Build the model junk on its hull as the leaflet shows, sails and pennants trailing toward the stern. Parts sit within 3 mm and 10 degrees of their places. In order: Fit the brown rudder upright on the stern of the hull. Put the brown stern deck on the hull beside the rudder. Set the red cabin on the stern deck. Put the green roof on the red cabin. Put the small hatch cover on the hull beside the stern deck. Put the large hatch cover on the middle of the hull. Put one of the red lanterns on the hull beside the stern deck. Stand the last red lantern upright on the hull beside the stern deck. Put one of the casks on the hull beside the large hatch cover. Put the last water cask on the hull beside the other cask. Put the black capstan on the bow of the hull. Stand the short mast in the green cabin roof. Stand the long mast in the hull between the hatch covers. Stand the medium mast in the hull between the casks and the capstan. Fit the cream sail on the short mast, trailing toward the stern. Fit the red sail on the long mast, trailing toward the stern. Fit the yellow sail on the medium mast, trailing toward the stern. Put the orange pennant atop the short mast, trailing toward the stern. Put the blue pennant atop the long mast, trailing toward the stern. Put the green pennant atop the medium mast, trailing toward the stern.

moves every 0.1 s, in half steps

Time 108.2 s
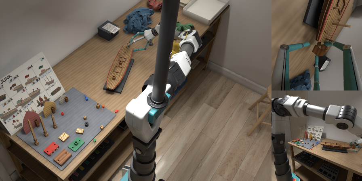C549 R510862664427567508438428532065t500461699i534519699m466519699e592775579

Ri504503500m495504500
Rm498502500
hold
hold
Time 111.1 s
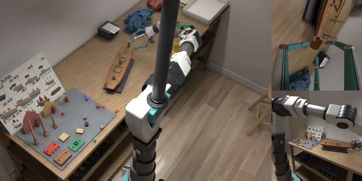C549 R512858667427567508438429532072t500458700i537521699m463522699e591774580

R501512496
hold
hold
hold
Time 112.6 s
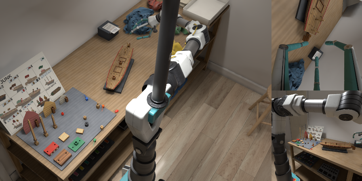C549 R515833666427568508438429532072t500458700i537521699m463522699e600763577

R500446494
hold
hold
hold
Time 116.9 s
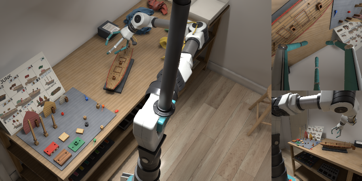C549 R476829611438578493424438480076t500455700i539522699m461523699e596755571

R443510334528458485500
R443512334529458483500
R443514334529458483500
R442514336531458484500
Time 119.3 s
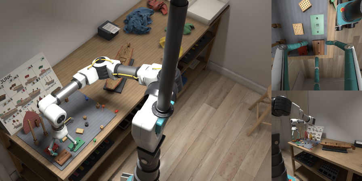C549 R423859455498600499534500406077t500455700i539522699m461523699e473784530

R482544439
R492534471
hold
R500504496
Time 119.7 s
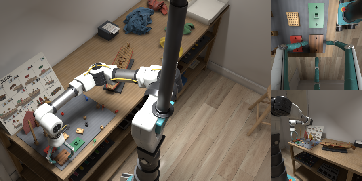C549 R420865447500600500540500409077t500455700i539522699m461523699e469787521

hold
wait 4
R501500498
hold
R501502498
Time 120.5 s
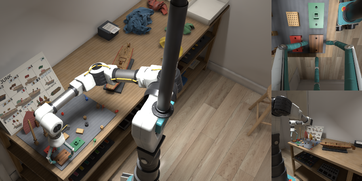C549 R420866447500600500540500409077t500455700i539522699m461523699e470787521

hold
R501500498
hold
hold
R500512500
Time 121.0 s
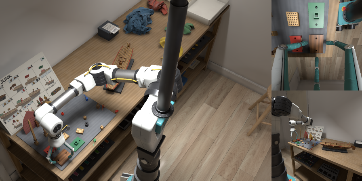C549 R420866447500600500540500409077t500455700i539522699m461523699e470787521

R499526502
R499536502
R498534499
R499524497502500501500
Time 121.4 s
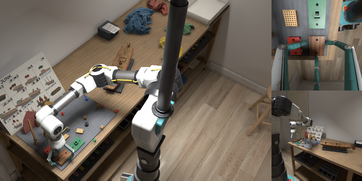C549 R420872448500600500540500409077t500455700i539522699m461523699e470789521

hold
hold
Rt500503500i498499500m502498500
Rt500505500i496498500m504497500
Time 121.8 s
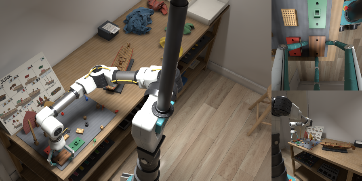C549 R420873448500600500540501409074t500457700i538522699m462522699e470790520

Rt500505500
Rt500505500i496498500m504498500
Rt500505500i496498500m504498500
Rt500501500i500500501m504498500
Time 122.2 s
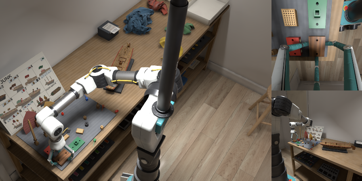C549 R420873448500600500540501409065t500462700i535521699m467519700e470790520

Ri501500500m504498500
Rt500504499i495496499m504498499
Rt500507498i492494498m507496498
Rt500507499i492495499m506497499
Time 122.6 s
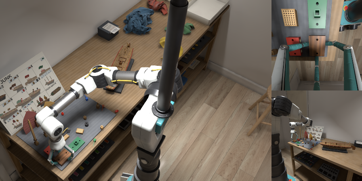C549 R420873448500600500540501409062t500463699i535521699m470518699e470790520

hold
Ri492495499m505497499
Rm505496499
hold
hold
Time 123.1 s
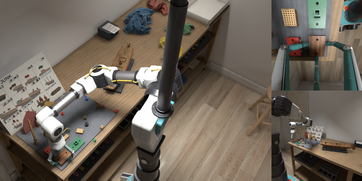C549 R420873448500600500540501409061t500463699i534521699m470517699e470790520

R503472499
R503446504
R511420523
R521412547501498498500
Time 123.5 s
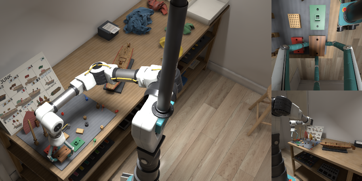C549 R421864450499600500540501409061t500463699i534521699m470517699e470787523

R535424581501496498500
R546442609501494498500
R555458631500492500500i494494499m506498499
R561464641498492499500
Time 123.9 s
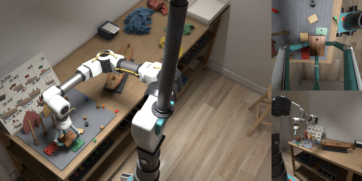C549 R428854469499600500544501410061t500463699i534521699m470518699e478781539

R564466647499490497500
R564466647501492498500
R564466647501492498500
R564466647501492498500e621464597
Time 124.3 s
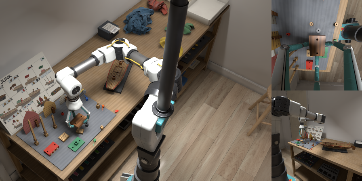C549 R439849495499600500548500412061t500463699i534521700m470518699e495777559

R563466649501492498500
R563468649501492498500
R563470649501492498500
R563470649501492498500
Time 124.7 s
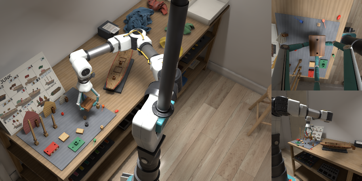C549 R449844520500600500552500415061t500463699i535521700m470518699e518771573

R565472650501492498500
R565474650503492499500
R565474650503492499500e630472526
R563476649501492498500e623472518
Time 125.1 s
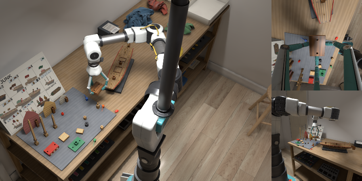C549 R460840546500600500556500417061t500463699i535521700m470518699e540767580

R563478649501492498500e614470511
R564480652501492498500
R565482650503492499500i492494499m505496499
R564482652502492501500
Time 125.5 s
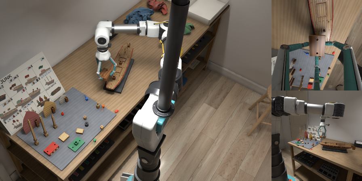C549 R470837569500600500560499420061t500463699i534521700m470518699e558762581

R565484650502492501500
R566486653502492501500
R566488653503492499500
R566488653503492499500
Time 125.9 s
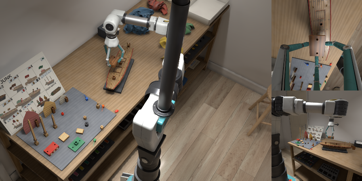C549 R482835599500600500564500423061t500463699i534520700m470517699e568761580

R565488650501490498500
R565488650
R563488644502492501500
R560488638502492501500
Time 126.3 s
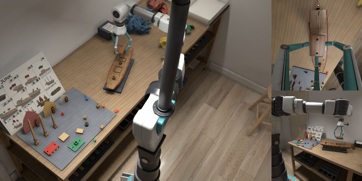C549 R493834625500600499568499426061t500463699i534520700m470517699e570760579

R557492630503492499500e469496504
R552496618503492499500
R538516584
R522532549
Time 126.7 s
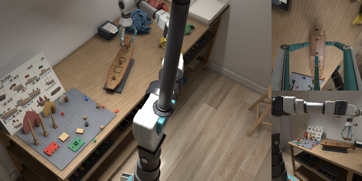C549 R501835644500600499571499429061t500463699i534520700m470517699e565760580

R509530518
R503516504
R501502498
hold
hold
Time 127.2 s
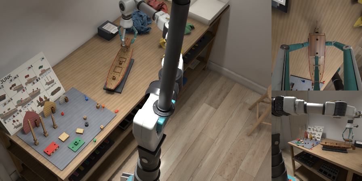C549 R501839646501600500571499429061t500463699i534520700m470517699e563761580

hold
hold
hold
hold
R501494494
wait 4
R501496494
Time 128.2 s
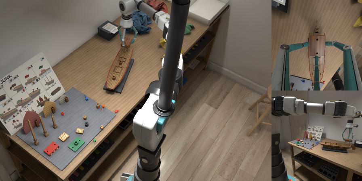C549 R501838645501600500571499429061t500463699i534520700m470517699e564761580

R499498488501500503500
R499502484
hold
R501500489502500501500
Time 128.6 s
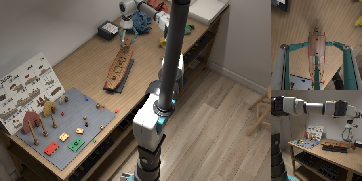C549 R501839644500600500571500429061t500463699i534520700m470517699e566761580

R501502494
R502504496
R501508498i493494498m505498499
R501510498
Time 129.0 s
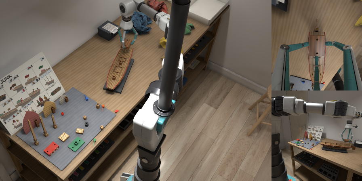C549 R501840644499600501571501429061t500463699i534520700m470517699e566761580

R500510496
R500506496
hold
hold
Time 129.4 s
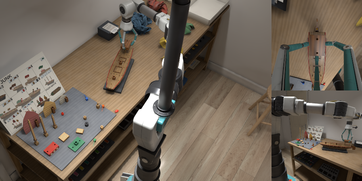C549 R501842644500600501571501429061t500463699i534520699m471517699e566762580

hold
R502518496
R503540495
R503554495
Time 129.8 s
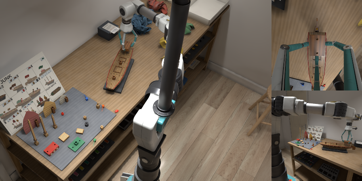C549 R501845644499600501571501429061t500463699i534520699m471517699e565763580

R502554496
R502544496
R500532496
hold
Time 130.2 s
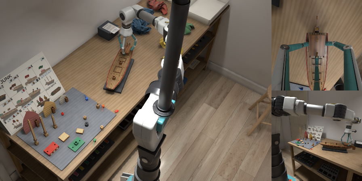C549 R501854644500600501571501429060t500463699i534520699m471517699e564766580

R502506496
hold
Ri493493499m503498500
hold
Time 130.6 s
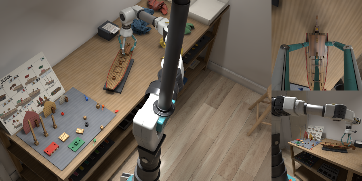C549 R501855644499600501571501429061t500463699i534520699m471517699e564766580

hold
Rt500503500i497497500m501499500
Rt500501500i500500499m500500499
Rt500499500i501500500m499501500
Rt500498500i501501500m499501500
Rt500498500i502501500m498501500
Rt500497500i502501500m497502500
R500496496t500496500i503501500m494504500
Ri501500500m494503500
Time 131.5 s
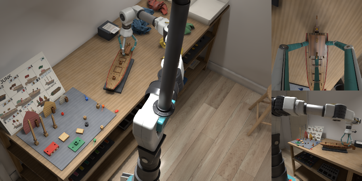C549 R501855644499600501571501429070t500458700i537522699m467520699e564766580

hold
hold
hold
hold
R500470496
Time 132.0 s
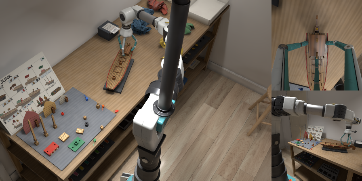C549 R501855644500600501571501429074t500457700i538522699m463521699e564766580

R499446488
R489438456
R476450416500504500500
R462470380500506500500
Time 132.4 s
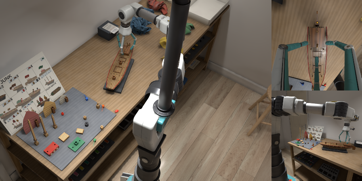C549 R498846636499600501570501428074t500457700i538522699m463521699e568763580

R454484360500508500500t500503500i498498501m502499501
R450492347498508499500t500505500i496497501m504498501
R448496339498508499500t500505500i496497500m504498500
R448498334497508501500t500501500i499500500m501500500e502494501
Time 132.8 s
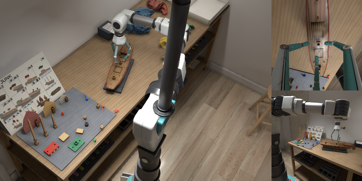C549 R490845610500600502566502425065t500462700i534519700m466519700e574762579

R448498332497508501500t500505499i493496499m507496499e490500502
R448496334497508501500t500502500i498499500m502499500e478504504
R446498333497508501500t500504499i496498499m504497499e463510506
R442500336498508499500t500499500i501501500m498501500
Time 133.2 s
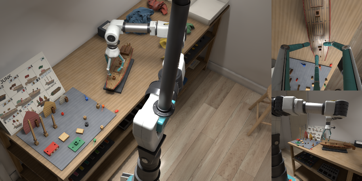C549 R480846583499600502563502422056t500465699i530517699m470517699e571762579

R439502337498508499500
R436502339498508499500
R432504342497510501500
R428506342497510501500
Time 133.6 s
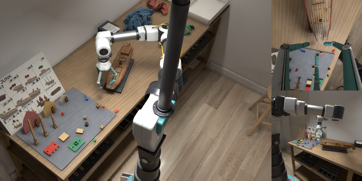C549 R469846556499600501559501419060t500464699i531518699m468518699e556766580

R424510345498508499500e377526491
R419512346498508499500e366528481
R416512347500508500500e360526471
R414514351500508500500e357532459
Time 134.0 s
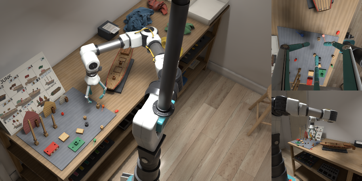C549 R455849530500600501555501416060t500464699i531518699m468518699e533771578

R412516352499508502500e356532447
R407518356499510502500e359530437
R403518359499510502500e363528426
R401518360499508502500e366526414
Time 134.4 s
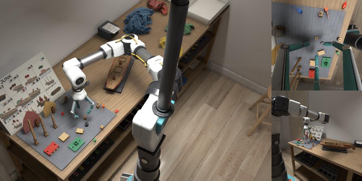C549 R441852509500600501550500414060t500464699i531518699m468518699e507776567

R401520360499508502500
R400522362499508502500
R399522363499508502500
R402522367499508502500
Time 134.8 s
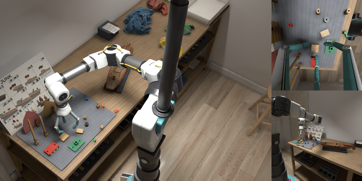C549 R422856483500600500546500411060t500464699i531518699m468518699e486780549

R406520371499508502500
R411520379501508503500
R419520389501508503500
R440530415
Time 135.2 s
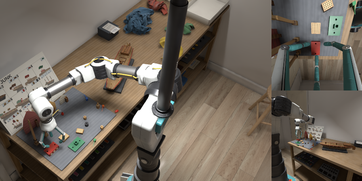C549 R407860463501600500542500409060t500464699i531518699m468518699e471782528

R463538445
R482532473
hold
hold
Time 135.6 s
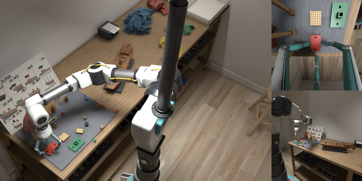C549 R403865459500600500541500409060t500464699i531518699m468518699e468784519

hold
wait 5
R501500498
hold
hold
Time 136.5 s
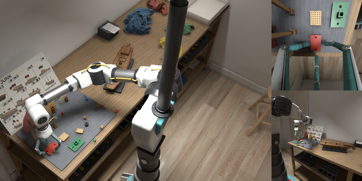C549 R403865459500600500541500409060t500464699i531518699m468518699e468784520

R497514501
R495530504501502498500
R495540504
R497536501
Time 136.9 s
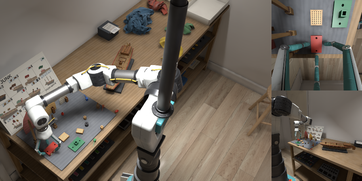C549 R402869460501600500540500408060t500464699i531518699m468518699e468786519

R500524500
R501512498
hold
Rt500502500i498499500m502499500
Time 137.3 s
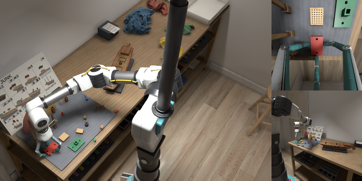C549 R402873460501600500540500408060t500464699i531518699m468518699e468788518

Rt500504500i496497500m504498500
Rt500504500
Rt500504500i496498500m504498500
Rt500504500i496498500m504498500
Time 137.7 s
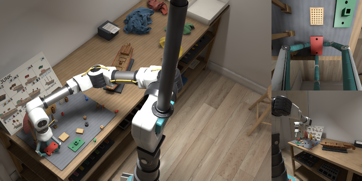C549 R402873460501600500540500408051t500468699i528516699m472516699e468788518

Rt500499500i500500501m504498500
Rt500499500i501500500m500500501
Rt500505499i494496498m504497499
Rt500507499i492495498m506496498
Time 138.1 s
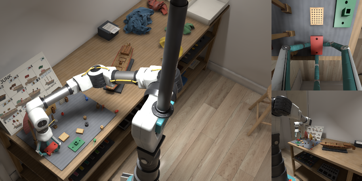C549 R402873460500600500540500408049t500468699i527516700m474515700e468788518

hold
hold
R505474503i493495498
R513452514
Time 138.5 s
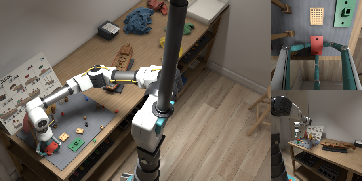C549 R402872460501600500540500408046t500469699i526516699m476514699e468787518

R536442543500496500500
R559448573500494500500
R579456601500492500500
R590458613500492500500
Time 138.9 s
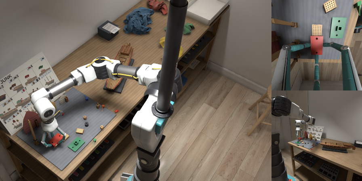C549 R410863470500600500543500410046t500469699i526516699m476514699e474783533

R598460621499492497500
R602460626499492497500
R603460629499492497500t500506499i494494499m505498499
R603460629501492498500
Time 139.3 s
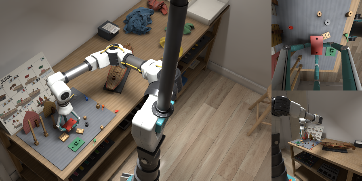C549 R427857492499600500547500412046t500469699i526516699m476514699e491780554

R603460629501492498500
R601460628501492498500
R599462631501492498500
R597464632501492498500e644462569
